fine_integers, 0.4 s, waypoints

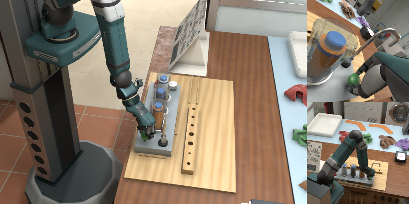R 509 -146 92, 0 0 -100, 94 -34 0, 15, tips 15 27 124, 15 68 125, 6 45 63. Base. Camera 923 -1009 1096, -31 68 -66, 90 43 3
50908,-14639,9165,-25712,-17992,7,1453,1517,2685,12405,1518,6781,12511,619,4495,6273,0,0,0

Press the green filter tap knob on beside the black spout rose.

50619,-14555,8729,-25700,-18013,-29,15,1921,5687,11306,2028,3772,11309,618,4497,6264,-9,0,5
